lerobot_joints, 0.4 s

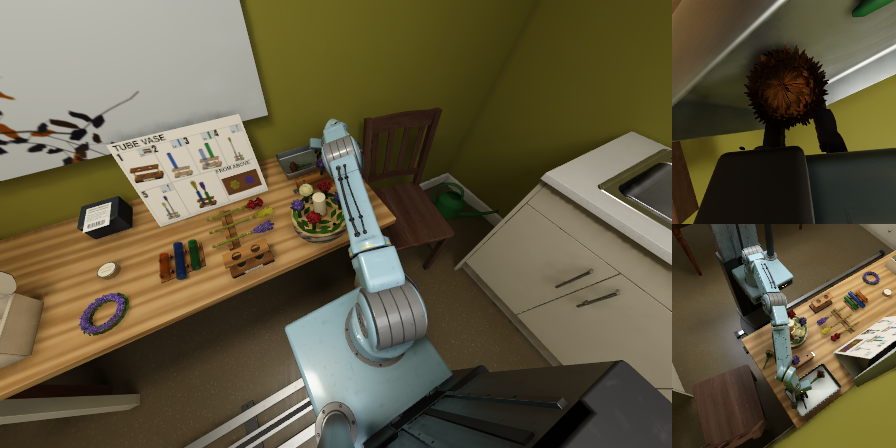R joints 13 75 -18 44 40 44 140, 836 -217 31, 57 7 -82, 26 93 26, 26. Torso joints 518. Base. Camera 5 150 696, 52 -27 -81, -47 -88 0
{"j1.pos": 13.1, "j2.pos": 74.8, "j3.pos": -18.2, "j4.pos": 43.9, "j5.pos": 40.0, "j6.pos": 43.9, "j7.pos": 140.2, "grip.pos": 36, "t1.pos": 517.8, "forward.pos": 0.0, "left.pos": 0.0, "turn_left.pos": 0.0}

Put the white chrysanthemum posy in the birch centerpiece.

{"j1.pos": 13.3, "j2.pos": 70.8, "j3.pos": -17.3, "j4.pos": 49.2, "j5.pos": 40.6, "j6.pos": 43.0, "j7.pos": 138.0, "grip.pos": 36, "t1.pos": 517.9, "forward.pos": 0.0, "left.pos": 0.2, "turn_left.pos": 0.0}
